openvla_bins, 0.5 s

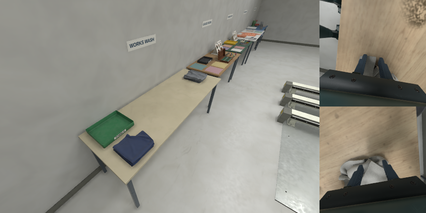R -911 1124 104, 1 78 63, -68 -45 57, 55. L -676 1186 108, 2 78 63, -54 54 -65, 34. Base. Camera 1110, -2 -78 -62

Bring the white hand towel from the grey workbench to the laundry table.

130 126 128 128 114 117 127 128 131 131 128 128 128 78 128 128 128
